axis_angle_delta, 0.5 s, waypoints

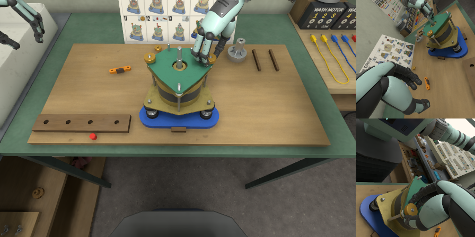R 499 -69 984, 0 0 -100, -59 80 0, 19, tips 12 23 104, 20 55 105, 5 55 105. L 502 300 1025, 1 0 -100, -56 83 -1, 29, tips 13 -18 104, 20 -59 105, 5 -60 105. Base. Head 0 46. Camera 202 1 1239, 49 0 -87, 0 -100 0

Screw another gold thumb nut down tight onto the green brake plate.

right position: 0.1 0.0 -0.1; rotation: -0.01 0.01 -1.00 30.8; gripper: 0.4; thumb: 0.2 2.0 -0.7; index: -0.1 -1.1 -0.4; middle: 0.0 -1.0 -0.4
left position: 0.0 0.0 0.0; rotation: 0.62 0.39 0.68 0.7; gripper: 2.8; thumb: 0.0 0.0 0.0; index: 0.0 0.0 0.0; middle: 0.0 0.1 0.0
base: 0.0 0.0 0.0
